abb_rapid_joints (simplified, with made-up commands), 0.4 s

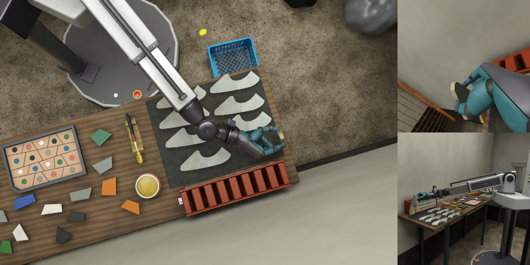R joints 23 72 162 100 -35 -23, 826 -166 981, 65 74 -17, 75 -66 -3, 14, tips 14 23 122, 15 73 123, 7 32 70, -8 28 65, -17 31 57. Torso joints 698. Base. Camera 644 -355 2144, -4 8 -100, 90 44 0
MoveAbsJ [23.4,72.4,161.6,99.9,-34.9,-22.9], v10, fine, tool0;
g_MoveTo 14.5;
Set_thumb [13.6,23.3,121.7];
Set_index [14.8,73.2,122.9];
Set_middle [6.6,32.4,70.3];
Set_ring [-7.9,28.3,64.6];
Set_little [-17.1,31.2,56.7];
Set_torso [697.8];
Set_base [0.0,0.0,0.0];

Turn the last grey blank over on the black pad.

MoveAbsJ [24.0,69.8,175.7,112.9,-41.4,-30.6], v150, fine, tool0;
g_MoveTo 0.0;
Set_thumb [15.4,37.4,118.0];
Set_index [16.4,59.1,121.0];
Set_middle [6.6,32.4,70.2];
Set_ring [-8.1,28.3,63.3];
Set_little [-16.7,31.2,57.3];
Set_base [-0.1,0.0,0.0];
